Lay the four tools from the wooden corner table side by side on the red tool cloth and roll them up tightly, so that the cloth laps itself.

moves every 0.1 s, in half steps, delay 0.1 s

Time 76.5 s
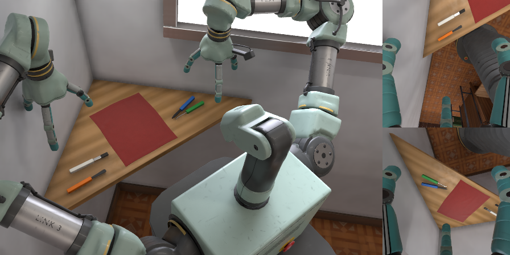C553 R527688437500600500420500440142t500418647i571541647m429541647e597636444 L430674387500600500580500560142t500582647i571459647m429459647e415635321

R502498498 L502498498
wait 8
Rt500501500i499500500m501500500 L503496495t500499500i499500500m501501500
R504494491t500509500i492496500m508496500 L507494484t500491500i492505500m508505500
R507492482t500512500i490494500m510494500 L516488466t500488500i490506500m510506500
R513488471t500511500i491494500m509494500 L529480438t500489500i490506500m510505500
R515486463t500508499i491495499m509495499 L541472413t500492500i491505500m509505500
R522482453t500506500i491495500m509495500 L547468395t500494500i490506500m510505500
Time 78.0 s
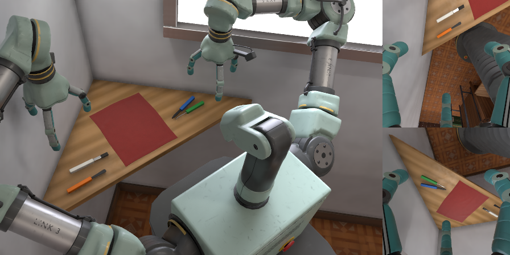C553 R528687435500600500420500440124t500430647i561535647m439535647e597635444 L432673382500600500580500560124t500570647i561465647m439465647e414635317

R524480445t500505500i491495500m509495500 L552466388t500495500i490505500m509506500
R526478442t500506500i490494500m510494500e509492492 L554466386t500495500i490505500m509506500
R524480443t500507500i490494500m510494500e507494495 L554464388t500493500i490506500m510506500
R523482449t500508500i490494500m510494500 L551466391t500492500i490506500m510505500
R520484456t500508500i490494500m510494500 L548468397t500492500i490506498m510505498
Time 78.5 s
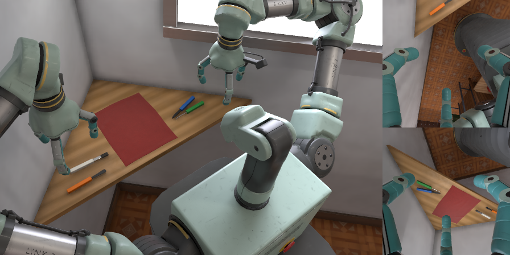C553 R533683424500600500420500440095t500440647i546527647m454527647e600633442 L444666358500600501580500560096t500561647i546473647m453473647e414633300

R516486464t500508500i490494500m510494500 L539474417t500492500i490506493m510506494
R511490473t500508500i490494500m510494500 L530480442t500492500i490506489m510506490
R507494484t500509500i489494500m511494500 L516488468t500492499i490506488m511506488
R505496493t500512500i489494500m511494500 Lt500489493i490506492m510506491
Rt500512500i494496500m506496500 Lt500488490i497502496m508504495
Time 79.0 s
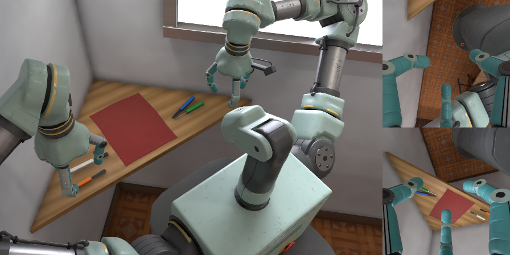C553 R536680416500600500420500440060t500455647i530517647m470517647e601631440 L452660341500600500580500560058t500546646i528484635m472484635e415632290

Rt500512500i495497500m505497500 Lt500488488i497502499m502501499
Rt500512500i496498500m504498500 Lt500488492i497502500m502501500
Rt500503499i494497498m506497498 Lt500491496m501501500
Rt500511495i483490492m517490492 Lt500497502i497502499m504502499
R502496498t500504499i496498499m504498499 L504496497t500498500i490506494m511507494
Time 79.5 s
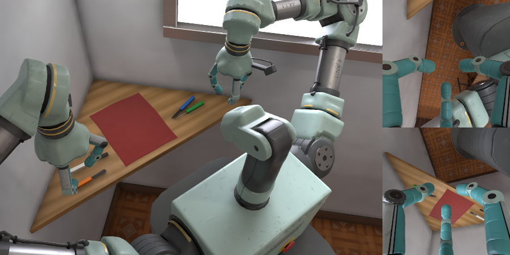C553 R536680416500600500420500440038t500470647i522513647m478513647e601631440 L452660341500600500580500560038t500528633i523487633m477486633e415632290

R504496497t500512497i489494495m511494495 L504496497t500502499i500499500m500501500
Rt500497503i509505504m491505504 Lt500498498i503498502m497498502
Rt500497502 Li505497503
R502498498 L504498497
hold
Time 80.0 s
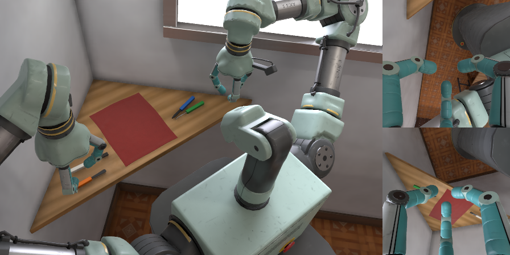C553 R536680416500600500420500440028t500475646i518511645m482511645e602631440 L452660341500600500580500560035t500527633i522487632m479488632e415632290

hold
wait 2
R504496499
R509494502502502500500
R511494504
R513492506504502499500
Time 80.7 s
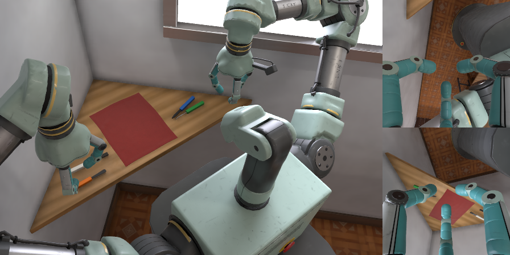C553 R537680416500600500420500440035t500474646i522513647m478513647e602630440 L452660341500600500580500560035t500526633i522487633m478487633e415632290

R518492507504502499500e516492489
R520490508504502499500e522490486
R524488510504504501500e529488480
R527488511504504501500e529490480
R529486513506504499500e531490480
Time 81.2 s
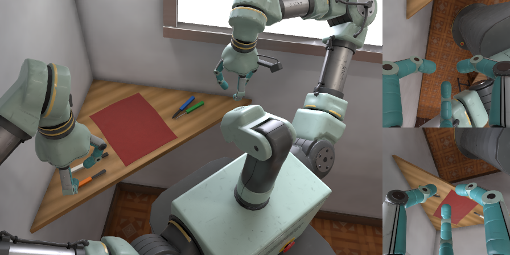C553 R540678419501600503419502442035t500474646i522513647m478513647e607629437 L452660341500600500580500560035t500526633i522487633m478487633e415632290

R531486514506504499500e532490478
R533486514506504499500e536490475
R537486513504506501500e542492472
R541486513504506501500e543494471
R545484512504506501500e547498469
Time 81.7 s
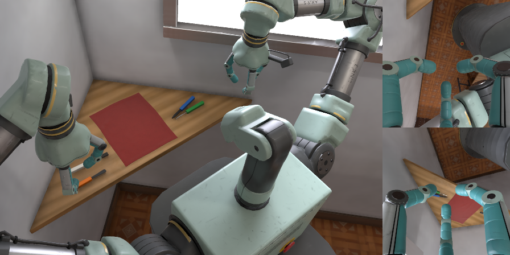C553 R548675423501600507416504445035t500474646i522513647m478513647e617627430 L452660341500600500580500560035t500526633i522487633m478487633e415631290

R547484512505506503500e549500466
R547486512e551504466
R549486509503504504500e550506464
R550488509501504504500e552510464
R552490506501504506500e554514463
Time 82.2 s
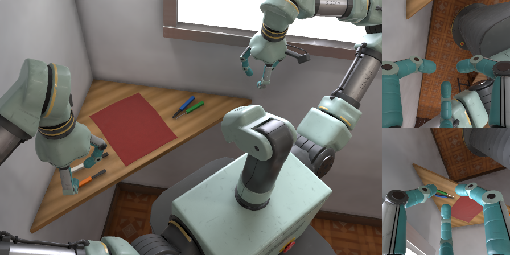C553 R558673426498600509414503449035t500474646i522513647m478513647e629628422 L452660341500600500580500560035t500526633i522487633m478487633e415632290

R552494505499504506500e555520465
R551496503500502508500e551526468
R549500501498500509500e551530468
R547500501498498511500e551536470
R545504500496498511500e547538471
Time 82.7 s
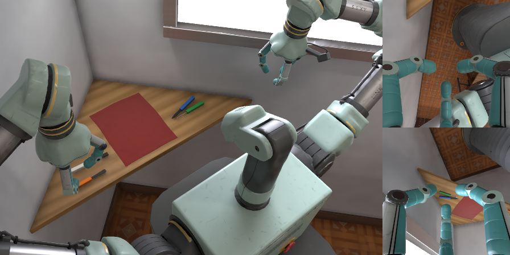C553 R569672427492599508413497450035t500474646i522513647m478513647e642635415 L452660341500600500580500560035t500526633i522487633m478487633e415632290

R542508498496496511500e546544475
R540510495496494511500e543546478
R535512493496490513500e539550482
R529514494494488513500e534552487
R525518493495486515500e527556493
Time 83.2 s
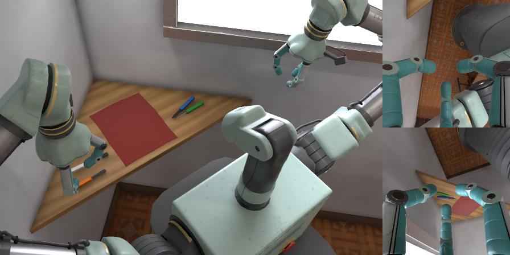C553 R578674427482598504417486446035t500474646i522513647m478513647e652646410 L452660341500600500580500560035t500526633i522487633m478487633e415632290

R519520494495484515500e524558498
R513520493495480515500e519558503
R509520492494478513500e514556508
R502520491496476513500e507556515
R498518490498474513500e503554518
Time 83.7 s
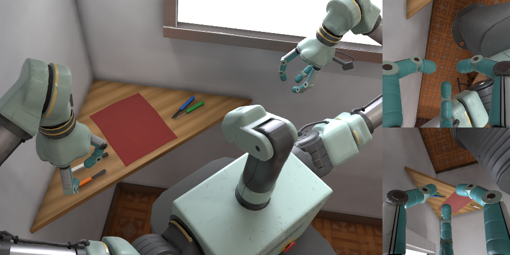C553 R581679426471596496426475437035t500474646i522513647m478513647e656657410 L452660341500600500580500560035t500526633i522487633m478487633e415632290

R492516491498470513500e497550525
R488514490498468513500e495546525
R484512491500468512500e488544533
R482512491502468510500e483542538
R480508492504466509500e479532539
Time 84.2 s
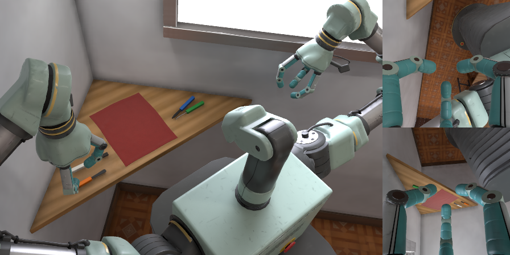C553 R578683424462592486448467422035t500474646i522513647m478513647e655670416 L452660341500600500580500560035t500526633i522487633m478487633e415631290

R478506490505464507500e477524539
R476502490505464507500e473516540
R475500488507464505500e469512542
R475496488509464502500e465506541
R477494488510464500500e467496539 Le500498502
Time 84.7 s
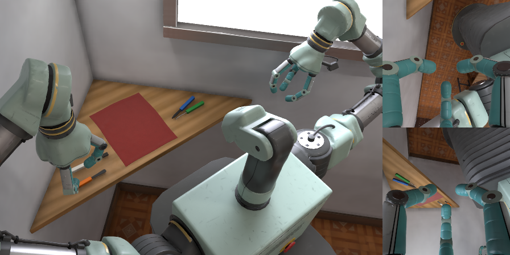C553 R574684422462590480470468410035t500474646i522513647m478513647e650674423 L452660341500600500580500560035t500526633i522487633m478487633e415632290

R478492490510466500500e467488533
R480492490510466498500e467484533
R479488488512464498500e465478533
R482488489513468495500e469474528
R484486489513470495500e472466522
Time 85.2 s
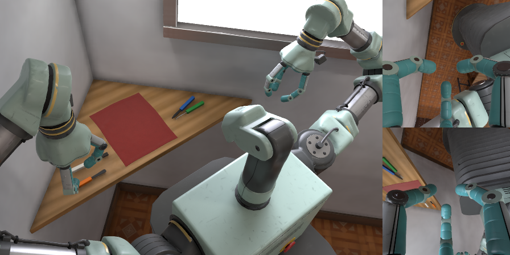C553 R569683420468592477496475403035t500474646i522513647m478513647e643672431 L452660341500600500580500560035t500526633i522487633m478487633e415631290

R488486490513472493500e477464517
R490484490513474493500e478460512
R494484491513476492500e478460510
R496484491513478492500e481458506
R496484491513480492500e482458503
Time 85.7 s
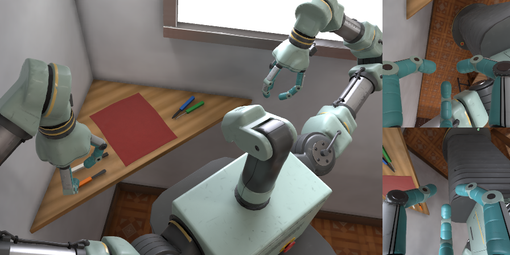C553 R567681419477595481516484403035t500474646i522513647m478513647e638664434 L452660341500600500580500560035t500526633i522487633m478487633e415631290

R499484492513482492500e486456499
R500486492512484490500e487458498
R503486493512484490500e489460496
R505486493510486490500e489462494
R505484493511488492500e494462489
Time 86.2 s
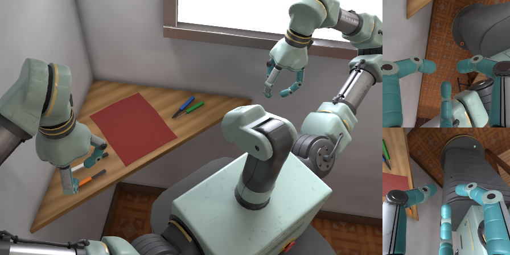C553 R567678418487598488529492405035t500474646i522513647m478513647e635654434 L452660341500600500580500560035t500526633i522487633m478487633e415631290

R507484493509490492500e495464487
R507486493509492492500e497466486
R507488495507492493500e497470486
R507488495507494493500e498472488
R507488497507494495500e498476488
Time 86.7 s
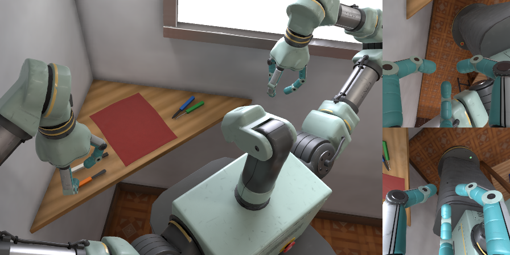C553 R568675417494600494536496407035t500474646i522513647m478513647e634646431 L452660341500600500580500560035t500526633i522487633m478487633e415632290

R507488497507496495500e500476488
R507490495505496495500e500480488
R507492495505496495500e498482490
R505492495e499486492
R506494497504498497500e499488492
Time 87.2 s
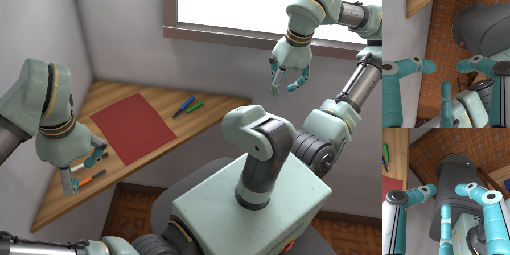C553 R570673417499600499540499408035t500474646i522513647m478513647e634641428 L452660341500600500580500560035t500526633i522487633m478487633e415631290

R504494497e499490494
R504496497502500498500
hold
hold
hold
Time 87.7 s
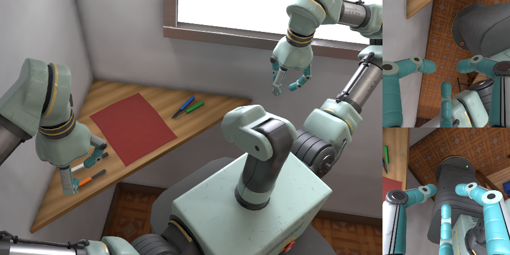C553 R570673417500600500540500408035t500474646i522513647m478513647e634640427 L452660341500600500580500560035t500526633i522487633m478487633e415631290

R486492492
R469486486e463480517
R439474477e431464531
R413466470e406448532
R395460463e390430523
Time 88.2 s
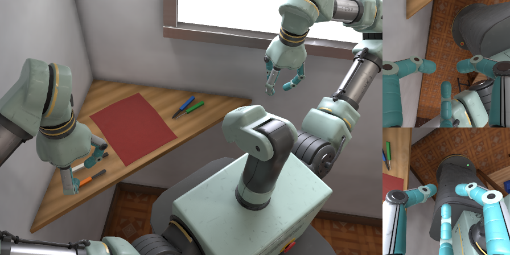C553 R564670414500600500540500408035t500474646i522513647m478513647e629636429 L453660341500600500580500560035t500526633i522487633m478487633e415632290

R388458458e386424509
R386456456
R388456456
R391456460
R397460462
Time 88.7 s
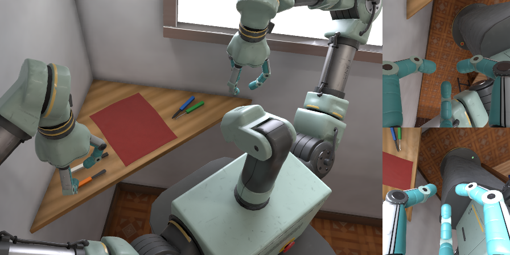C553 R536660404501600500540500408035t500474646i522513647m478513647e598617430 L452660341500600500580500560035t500526633i522487633m478487633e415631290

R419468470
R443478478
R473486489
hold
hold
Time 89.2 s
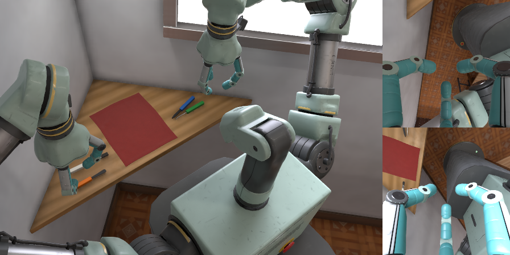C553 R523655400501600500540500408035t500474646i522513647m478513647e586612428 L452660341500600500580500560035t500526633i522487633m478487633e415631290

R504498499
hold
B500499500
B499491499
B496476497
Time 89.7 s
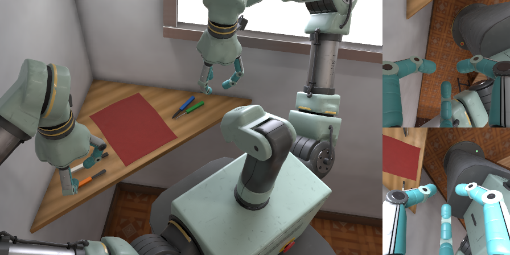C553 R523655400500600500540500408035t500474646i522513647m478513647e587612428 L452660341501600500580499560035t500526633i522487633m478487633e416631291

B494461496
B493453495
B493453494
B495462495
B497478497
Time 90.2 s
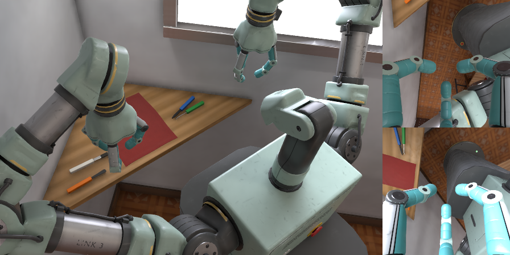C553 R548655413499600499538500408035t500474646i522513647m478513647e608612438 L476659355499600499581501558035t500526633i522487633m478487633e435631304

hold
hold
hold
hold
L520492508
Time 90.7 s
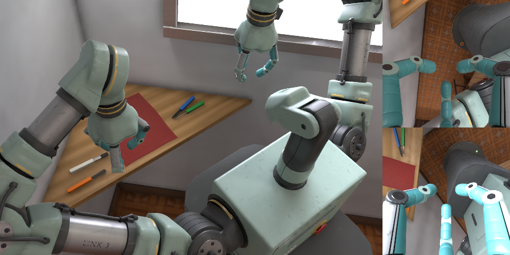C553 R544655411501600500538500408035t500474646i522513647m478513647e609612438 L472661353501600500581499559035t500526633i522487633m478487633e436632303

hold
hold
hold
hold
hold
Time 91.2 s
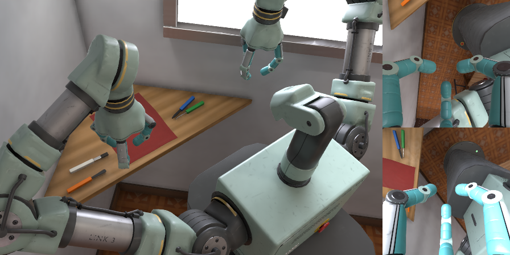C553 R547655412500600500538500408035t500474646i522513647m478513647e610612439 L475660354500600500581500558035t500526633i522487633m478487633e437631304

hold
hold
L499512506500508500500
L486532511500518500500
L468566522500536500500
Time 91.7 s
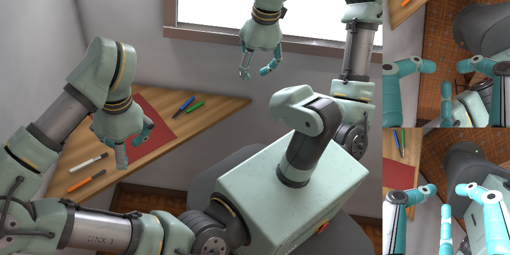C553 R547655412500600500538500408035t500474646i522513647m478513647e610612438 L474661355500600500583500556035t500526633i522487633m478487633e436632304

L455592531500550500500
L446612537500560500500
L442618539500564500500
L441622542500566502500
L441622544502568502500
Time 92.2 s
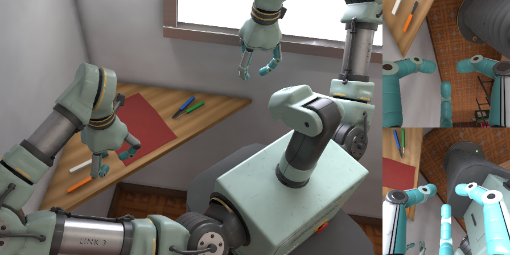C553 R547655412500600500538500408035t500474646i522513647m478513647e610612439 L463684362501600499598500518035t500526633i522487633m478487633e430644305

L441622544502568502500
L443622541502568500500
L441622542500568500500
L441622542502568502500
L441622544502568502500
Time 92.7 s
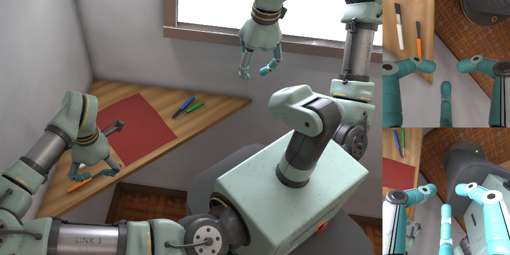C553 R547655412500600500538500408035t500474646i522513647m478513647e610612438 L449712372501600499594499466035t500526633i522487633m478487633e425658306

L441620544502566502500
L439614544500560502500
L439600544502552502500
L448574538502536502500
L461544530502520502500
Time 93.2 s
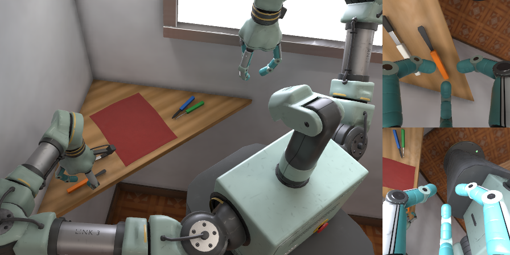C553 R547655412500600500538500408035t500474646i522513647m478513647e610612438 L433740383500600500567499425035t500526633i522487633m478487633e423671314

L477518517500508502500
hold
L500498502
hold
hold
hold
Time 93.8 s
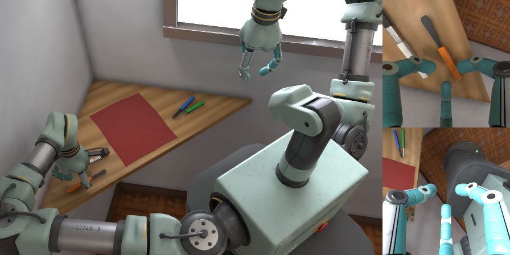C553 R547655412500600500538500408035t500474646i522513647m478513647e610612438 L430743385500600500564500423035t500526633i522487633m478487633e423672316

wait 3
L502496500
hold
hold
L502498500500502500500
L500500498
L495504497500504500500
L493506495502504500500
L493508495502504500500
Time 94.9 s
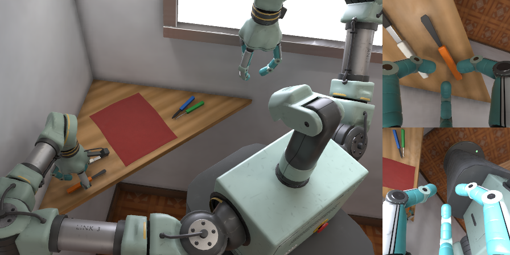C553 R547655412500600500538500408035t500474646i522513647m478513647e610612438 L430743385500600500563500422035t500526633i522487633m478487633e423672316

L495508493500504500500
L495508495500504500500
L495508495500504500500
L495508495500504500500
L497508496
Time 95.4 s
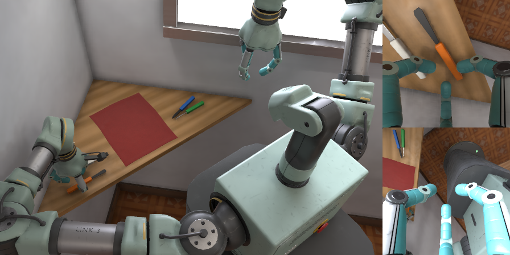C553 R547655412500600500538500408035t500474646i522513647m478513647e610612438 L428746384500600500560500420035t500526633i522487633m478487633e423673315

L500510498
L502510500
L502510500
L502508500
L502506500
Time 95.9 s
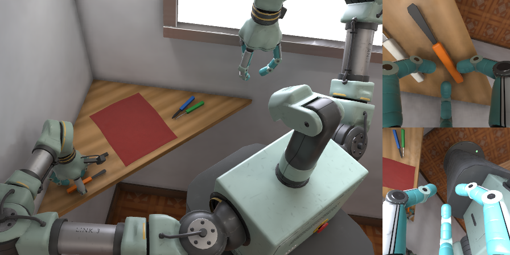C553 R547655412500600500538500408035t500474646i522513647m478513647e610612438 L427749384500600500560500420035t500526633i522487633m478487633e422675315

L504506499
L504506499
L504506499
L502506500
L502506500
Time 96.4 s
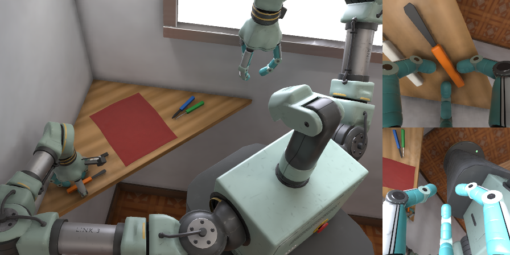C553 R547655412500600500538500408035t500474646i522513647m478513647e610612438 L427751384500600500560500420035t500526633i522487633m478487633e422675315

L502508500
L502496500
hold
hold
hold
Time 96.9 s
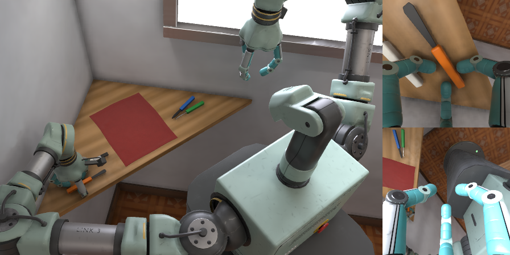C553 R547655412500600500538500408035t500474646i522513647m478513647e610612438 L427751384500600500560500420035t500526633i522487632m478487633e422676315

hold
Lm499500500
L504498497t500493500i496502500m504503500
Lt500494500
Li496503500m504502500
Lt500497500i496503500m504502500
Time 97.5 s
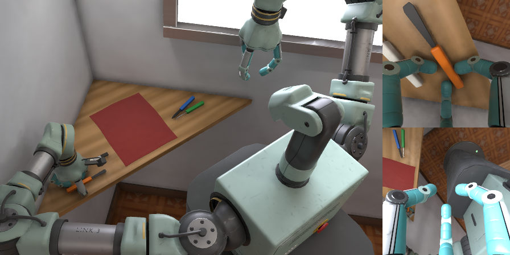C553 R547655412500600500538500408035t500474646i522513647m478513647e610612438 L427751384500600500560500420028t500521633i520488633m480489633e422676315

Li496503500m504502500
Lt500497500i496502500m504502500
Lt500497500i495502500m504503500
Lt500502500i499500500m504503500
Li501500500m505503500
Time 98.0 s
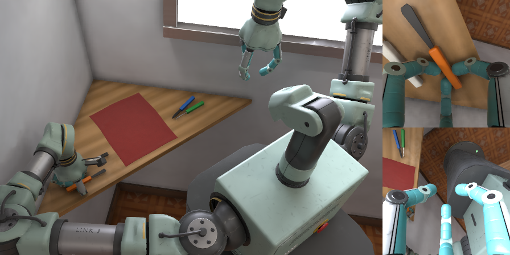C553 R547655412500600500538500408035t500474646i522513647m478513647e610612438 L427751384500600500560500420018t500518633i514491633m486491633e422676315

L502498500
Lt500497499i498502499m501501499
Lt500494498i494503497m502502497
Lt500493496i492505495m504503495
Lt500494497m505504496
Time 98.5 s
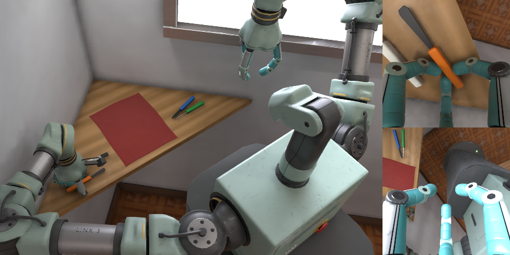C553 R547655412500600500538500408035t500474646i522513647m478513647e610612438 L427751384500600500560500420015t500519633i513492632m489493632e422676315

L502494500t500494497i495505497
L502490500i497505498m504505497
L502484500
L502478500
L505472503
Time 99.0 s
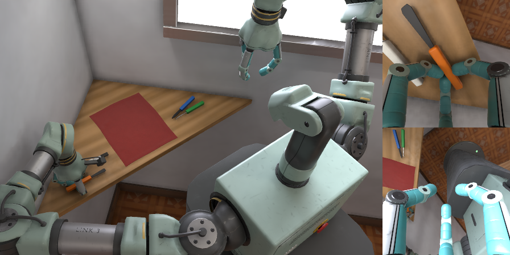C553 R547655412500600500538500408035t500474646i522513647m478513647e610612438 L427750384500600500560500420011t500518632i510493631m491493631e422675315

L511466516m502506497
L523464536
L537472568
L550482594
L558490611i499505498m502506498
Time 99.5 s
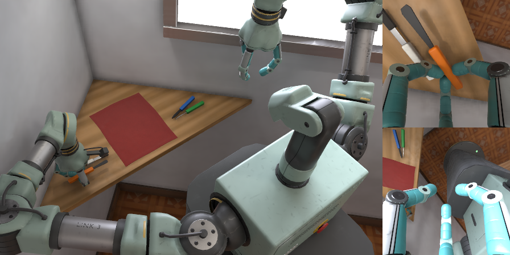C553 R547655412500600500538500408035t500474646i522513647m478513647e610612438 L430744389500600500560500420011t500518632i509493631m491493631e423672320

L561492617
L563492618
L563492618502502500500
L563492618
L563494616
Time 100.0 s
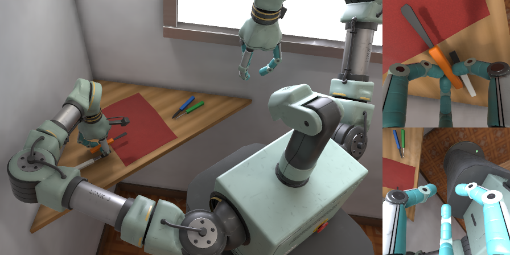C553 R547655412500600500538500408035t500474646i522513647m478513647e610612438 L443742416500600500559500420011t500518632i510493631m491493632e429671348

L560492615i500506498m501507498
L554494604
L541494580
L528496552i496503497m504504496
L515496524
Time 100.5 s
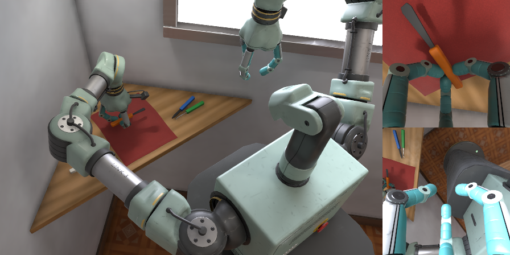C553 R547655412500600500538500408035t500474646i522513647m478513647e610612438 L455742440501600500559499419011t500518633i510494631m491494632e443672371

hold
hold
hold
hold
hold
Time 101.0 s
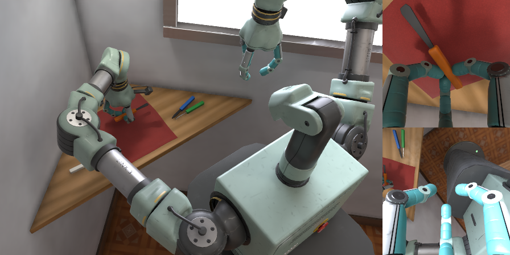C553 R547655412500600500538500408035t500474646i522513647m478513647e610612438 L457742444500600500559500419011t500518632i509493631m492493631e446672374

hold
L499498496
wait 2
L499498496
hold
Li497505497
hold
L502506498
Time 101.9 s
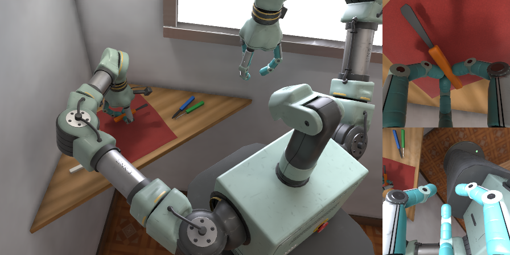C553 R547655412500600500538500408035t500474646i522513647m478513647e610612438 L456742444500600500559500419011t500518632i509493631m492493631e445672374

L502516498
L502530498
L500536498500502500500
L500534498
L500526498
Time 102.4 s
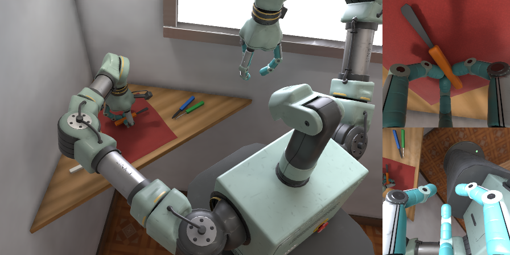C553 R547655412500600500538500408035t500474646i522513647m478513647e610612438 L456747444500600500558500419011t500518632i509493631m492493631e445675374

L502514498
L502504498
hold
hold
Lt500496498i498503498m501503498
L502494498t500499500i500501500m500501500
